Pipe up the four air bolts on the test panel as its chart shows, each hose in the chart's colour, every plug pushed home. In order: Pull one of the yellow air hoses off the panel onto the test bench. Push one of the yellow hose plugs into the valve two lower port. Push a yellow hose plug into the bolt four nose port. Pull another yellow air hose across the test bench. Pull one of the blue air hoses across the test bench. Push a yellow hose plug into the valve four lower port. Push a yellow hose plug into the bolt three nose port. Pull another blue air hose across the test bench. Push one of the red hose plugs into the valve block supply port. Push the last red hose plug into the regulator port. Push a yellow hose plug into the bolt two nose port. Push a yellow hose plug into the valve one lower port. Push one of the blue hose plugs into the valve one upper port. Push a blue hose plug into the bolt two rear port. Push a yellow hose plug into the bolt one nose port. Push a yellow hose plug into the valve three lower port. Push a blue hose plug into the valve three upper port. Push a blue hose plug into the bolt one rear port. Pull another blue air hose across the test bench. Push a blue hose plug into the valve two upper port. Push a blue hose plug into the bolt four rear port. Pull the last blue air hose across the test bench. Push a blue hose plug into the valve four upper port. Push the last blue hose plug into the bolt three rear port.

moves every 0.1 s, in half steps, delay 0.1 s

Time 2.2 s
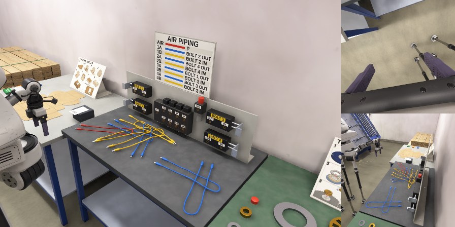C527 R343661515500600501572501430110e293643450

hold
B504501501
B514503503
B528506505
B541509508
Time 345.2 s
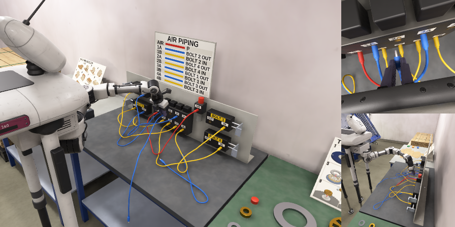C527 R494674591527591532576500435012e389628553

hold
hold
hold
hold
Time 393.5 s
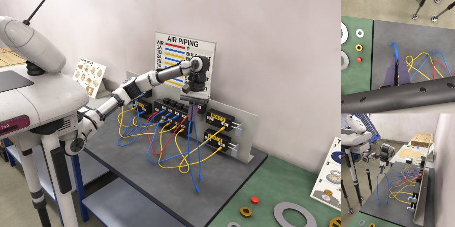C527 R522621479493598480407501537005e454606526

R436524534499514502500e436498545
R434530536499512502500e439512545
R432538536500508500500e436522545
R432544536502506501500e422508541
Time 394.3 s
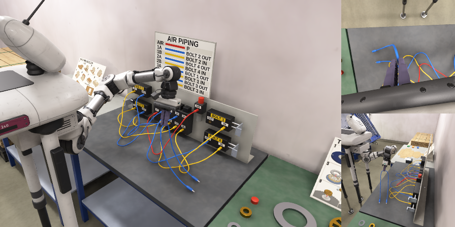C527 R491640495490598482413501549005e419612547

R438570531e419524522
R442574529e428542522
R445578529e433550519
R451582526500502500500e437550514
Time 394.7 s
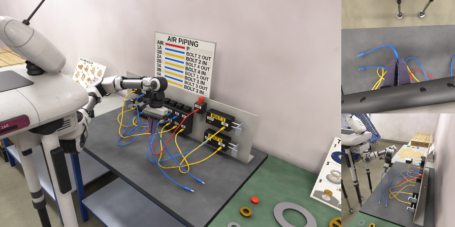C527 R480653501490598482413501549005e406617551

R453584523e441550510
R456584523e444552507
R459586523e444552504
R463586518e453548499
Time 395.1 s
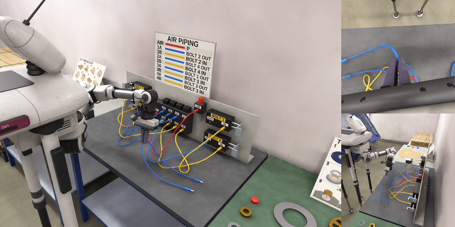C527 R470672507490598482413501550005e393629553

R467586516e457548497
R471586515e460548497
R474586512
R475582513
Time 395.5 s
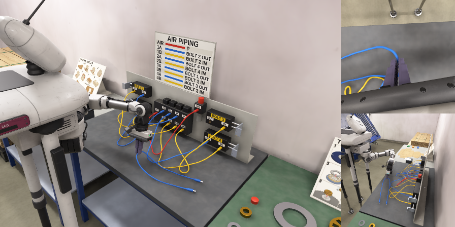C527 R462691511490598482413500550005e383640553

R477574512e467534492
R482556508e480522493
R490536505500500500518e487512497
R495518503e494506498
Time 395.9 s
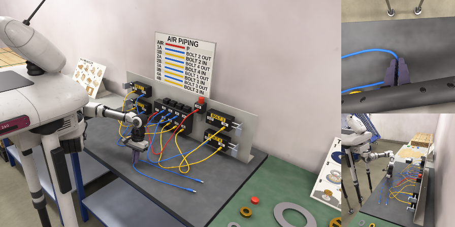C527 R458707513490598482413500550005e377648551

hold
hold
hold
hold
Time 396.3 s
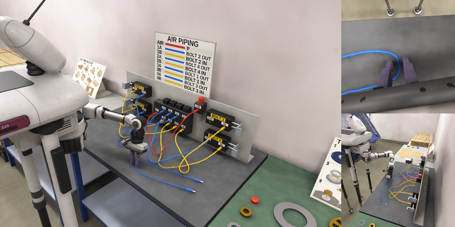C527 R457709513490598482413501550023e376648551

R502498501
R502490501
R503480503
R505464507
R505450510
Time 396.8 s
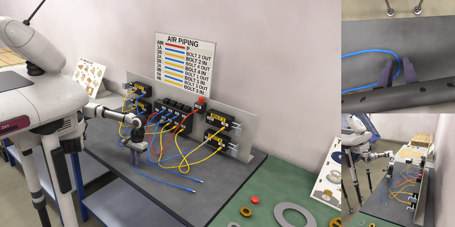C527 R457707514490598482413500550023e376647551

R506444511
R506446511
R503460508e504474501
R502474504
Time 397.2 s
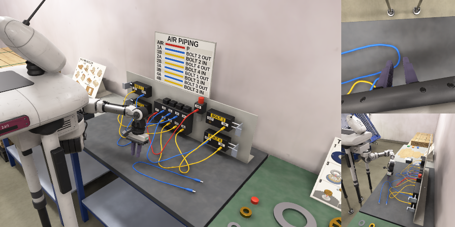C527 R458695516490598482413500550023e377642551

R502486501
R502496501
hold
hold
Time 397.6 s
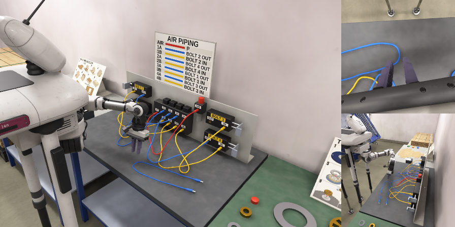C527 R459692517490598482413501550023e377640551

R517492493499488502500
R536484486497476503500
R565474474495458503500
R590466464493440502500e570480511
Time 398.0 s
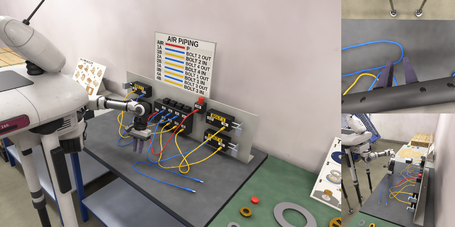C527 R462690515491598480409500542023e381639552

R605460459492428501500e580468506
R612456457492424501500e577468503
R613458455490424499500e579470497
R615460457490424496500e572466494
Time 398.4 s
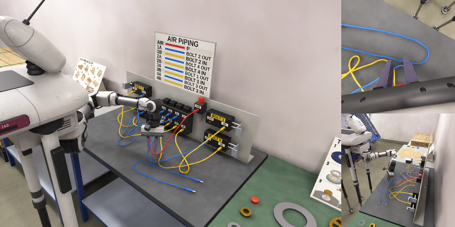C527 R484682507502596472400500493023e398634554

R615466457491422495500e570464490
R615472457492422493500e567464487
R615476460492422491500e571458480
R611478461492426491500e573456474
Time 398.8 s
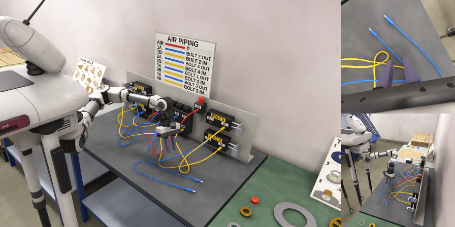C527 R509674497521594472420500440023e414626552

R596490467495438493500e569462473
R577506472498456493500e559476475
R548518481500476494500e537492485
R524522491500490497500
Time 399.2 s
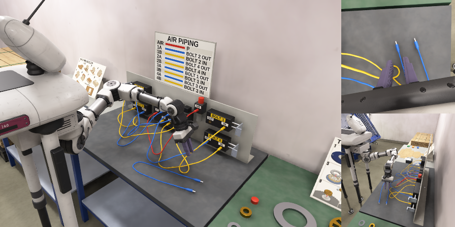C527 R529672489536591481454500411023e429618546

R508516499
R503506500
hold
hold
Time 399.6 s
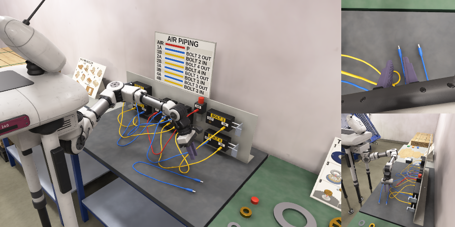C527 R533675488538591482458500409023e432619545

R503518500
R507542498
R511570494e516530500
R516590490500502500500e523540498
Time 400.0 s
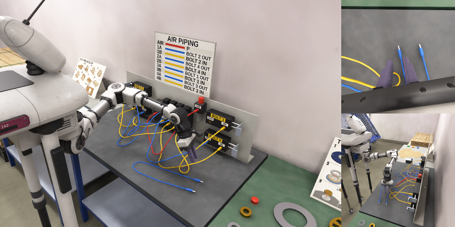C527 R534681488538591482458500409023e433621545

R519600490e527548497
R518598492e525548495
R515580492e520544496
R512560492501502498500e519534493
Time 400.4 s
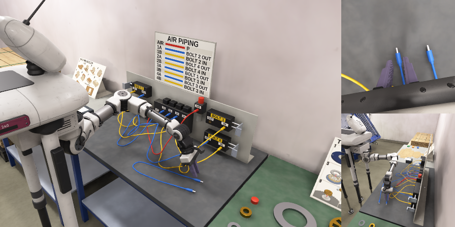C527 R537702486538591482457500410023e439631544

R511538494e512516495
R507520495
R503508500
R503508500500500500477
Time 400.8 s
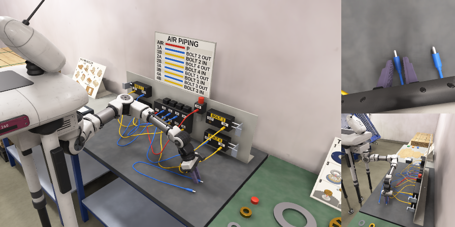C527 R539708485538591482457500410023e442635543

hold
hold
hold
hold
hold
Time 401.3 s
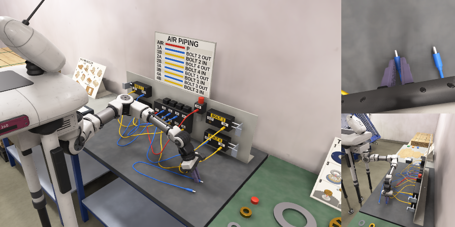C527 R539708485538591482456500410012e442636543

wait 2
R498498499
R495486503500498500500
R491460511498494499500
R487434518500488500500
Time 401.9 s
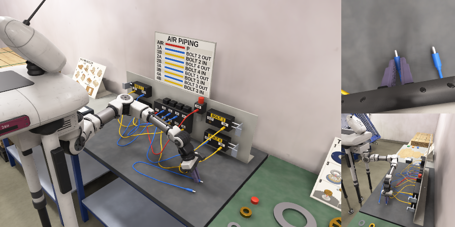C527 R539707485538591482457500410012e442635543

R490418523500480500500e478446504
R495412527500474500500e477438502
R498408530500472500500e481442497
R498406533499472502500e481442494
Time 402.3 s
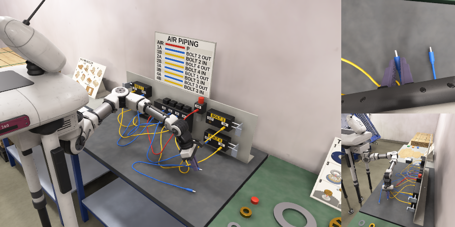C527 R537691490541590487470500405012e436625544

R498404533499470502500
R496406531500470500500
R491416537500472500500e480478501
R485428551500472500500e473488506
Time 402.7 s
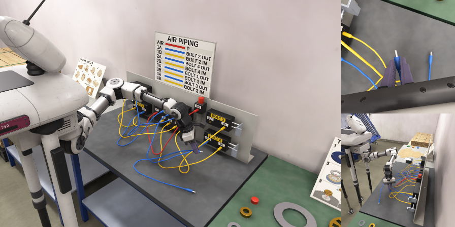C527 R536670497542590496492500400012e432613543

R475444566500472500500
R465456576502474501500e453496515
R462462583502474501500e452512519
R462464586500474500500
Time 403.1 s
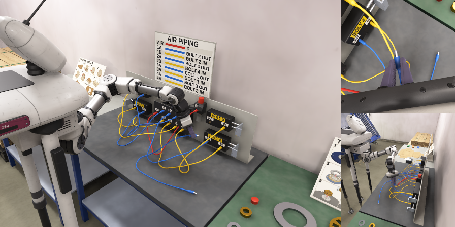C527 R531657510542591505512500401012e424611545

R460464585500474500500
R460462582500474500500
R462464583502474501500e455478500
R462464586502472501500e462494504
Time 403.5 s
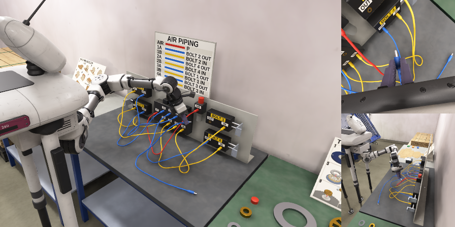C527 R522649528541590513531500405012e413611548

R458470588500466500500e468514509
R455482588500460500500e466506505
R456510584502456501500e467498501
R463538579502458501500e473506503
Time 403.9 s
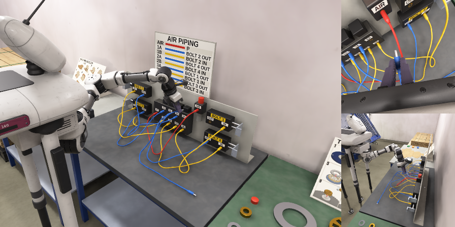C527 R513643547536591522554499416012e405611549

R487566576500468500500e492524509
R511584573500478500500e512536511
R524588564500486500500e523540510
R528584551500492500500
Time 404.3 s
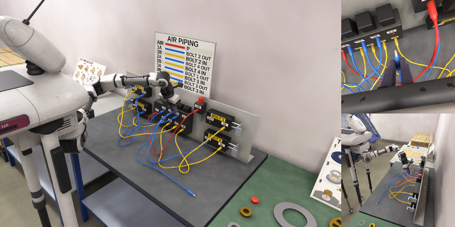C527 R509655564529591531573500432012e403615550

R522570533
R514556517
R508538509
R503524503
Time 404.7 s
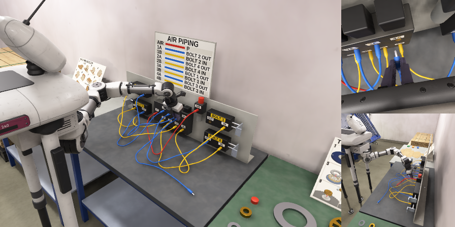C527 R514672573528591532576500435012e407625552

R503510500
hold
R501500498
hold
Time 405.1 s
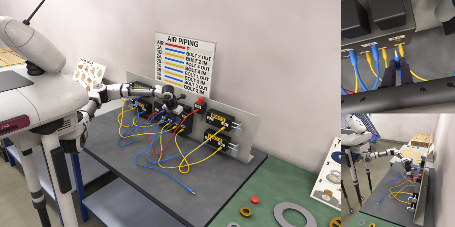C527 R515674573528591532576500435012e408626552

hold
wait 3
R507502501
R514504505e515496498
R521506510
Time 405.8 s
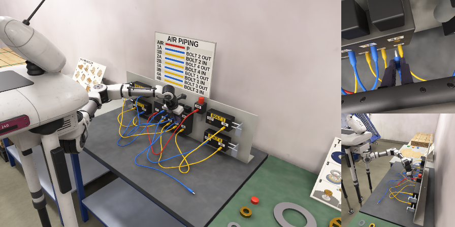C527 R516674573528591531576500434012e408626552

R522504514
R519502514
R514500515
R511500512
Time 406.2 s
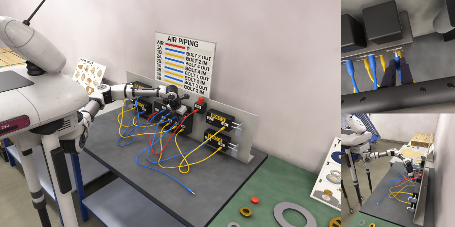C527 R520675576528591531576500435012e413626552

R509500511
hold
hold
hold
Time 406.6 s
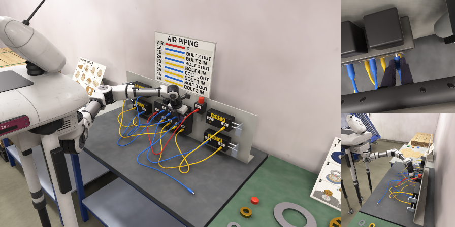C527 R521675577527591531576500435012e415627552

R506498508
R509498514
R514500517
R515500519
R512500516
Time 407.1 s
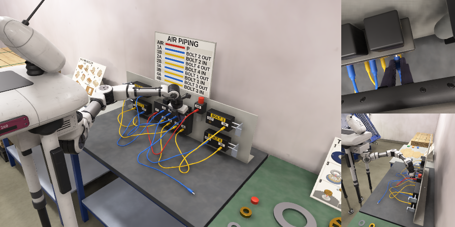C527 R522675578527591530576500434012e416627551

hold
R508500509
R503500505
R500500500
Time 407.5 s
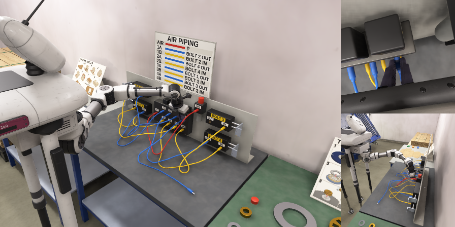C527 R522675578526592530576500435012e417627551

R497500497e489492501
hold
R497498497
hold
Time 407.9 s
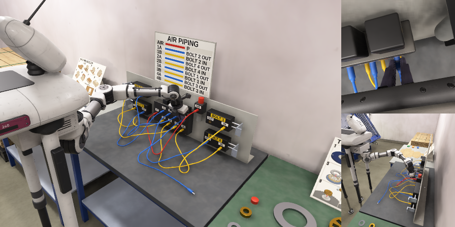C527 R522675578528591532576499434012e415626552

hold
R497498497500500500512
hold
hold
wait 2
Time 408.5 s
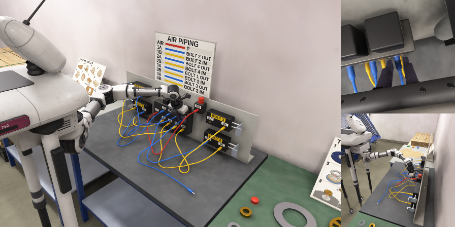C527 R522675578528591532575500434024e415626551

hold
R498496499
R495486493
R491472489
R485454481
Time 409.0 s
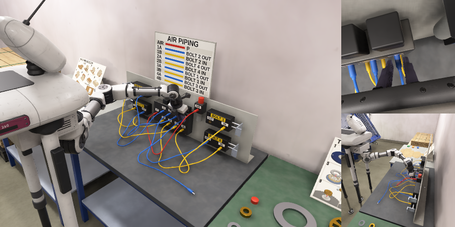C527 R521673577528591532576500434024e414625551

R478440470500502500500
R472432459502504501500e473458495
R467430450502508501500e468456494
R467430437500514500500e466462494
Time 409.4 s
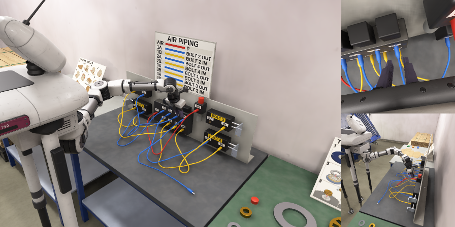C527 R516662571528590532575500433024e410619551

R476438424499524502500e471472493
R491446410499538502500e484480494
R507460397499550502500e497492497
R517478390500558500500e509506502
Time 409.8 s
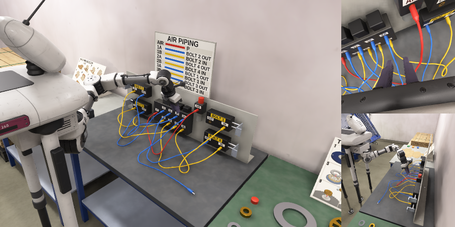C527 R511648555533590527561501421024e404613549

R522504387498562499500e516522506
R522530387497562500500e522534508
R518552391499558502500e530542508
R517566398500554500500e529550509
